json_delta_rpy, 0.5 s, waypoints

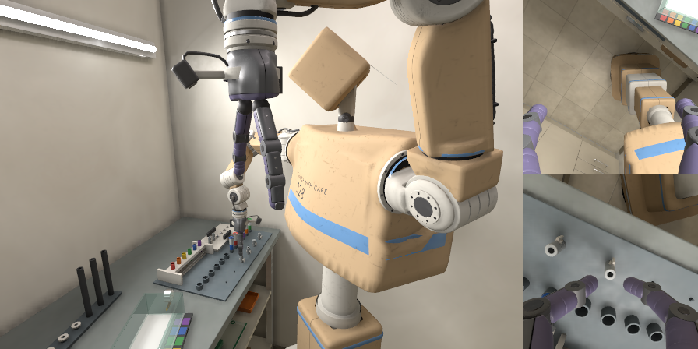R 180 -419 66, 1 3 -100, 29 96 3, 25, tips 0 -21 146, 0 21 146. L 328 243 554, 0 0 -100, 0 -100 0, 126, tips 0 75 146, 0 -74 147. Base. Camera 430 564 646, -32 -91 -25, -94 33 -1

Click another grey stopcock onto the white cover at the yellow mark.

{"right": {"position": {"x": -0.3, "y": -1.1, "z": -26.9}, "grip": 0.12, "thumb": {"thumb_x": 0.0, "thumb_y": 5.4, "thumb_z": 0.0}, "index": {"index_x": 0.0, "index_y": -5.5, "index_z": 0.0}}, "left": {"position": {"x": 0.1, "y": -0.1, "z": 0.0}, "rotation": {"roll": 0.1, "pitch": 0.0, "yaw": 0.0}}}
